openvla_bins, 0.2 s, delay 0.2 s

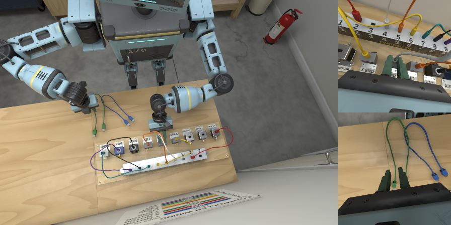R -400 -9 935, -9 33 94, 94 -29 19, 21. L -34 142 919, 9 89 45, -97 17 -15, 14. Base. Camera 1847, 9 -33 -94

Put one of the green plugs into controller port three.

126 135 147 128 128 127 50 128 128 128 128 128 128 71 128 128 128
